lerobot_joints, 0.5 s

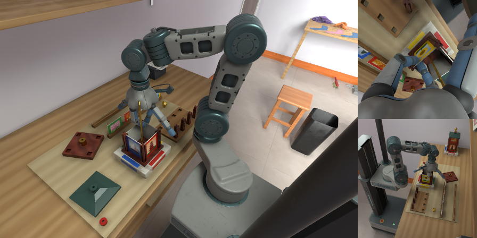R joints 32 -59 -13 127 -3 69 -64, 410 26 146, -5 -1 -100, -5 100 0, 0, tips 0 -8 157, 126 0 136, 0 9 157, -124 0 137. Torso joints 576. Base. Camera 31 381 655, 40 -61 -68, -80 -60 8
{"j1.pos": 32.3, "j2.pos": -59.0, "j3.pos": -13.1, "j4.pos": 127.1, "j5.pos": -2.8, "j6.pos": 68.9, "j7.pos": -63.8, "grip.pos": 0, "thumb_x.pos": 0.0, "thumb_y.pos": -7.8, "thumb_z.pos": 156.9, "index_x.pos": 126.3, "index_y.pos": 0.0, "index_z.pos": 135.8, "middle_x.pos": 0.0, "middle_y.pos": 8.7, "middle_z.pos": 156.9, "ring_x.pos": -124.5, "ring_y.pos": 0.0, "ring_z.pos": 137.0, "t1.pos": 575.6, "forward.pos": 0.0, "left.pos": 0.0, "turn_left.pos": 0.0}

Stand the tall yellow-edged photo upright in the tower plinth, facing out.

{"j1.pos": 32.3, "j2.pos": -59.2, "j3.pos": -13.1, "j4.pos": 128.0, "j5.pos": -2.6, "j6.pos": 67.7, "j7.pos": -63.9, "grip.pos": 4, "thumb_x.pos": 0.0, "thumb_y.pos": -14.8, "thumb_z.pos": 156.9, "index_x.pos": 126.2, "index_y.pos": 0.0, "index_z.pos": 135.8, "middle_x.pos": 0.0, "middle_y.pos": 13.7, "middle_z.pos": 157.8, "ring_x.pos": -125.8, "ring_y.pos": 0.0, "ring_z.pos": 135.7, "t1.pos": 575.6, "forward.pos": 0.0, "left.pos": 0.0, "turn_left.pos": 0.0}
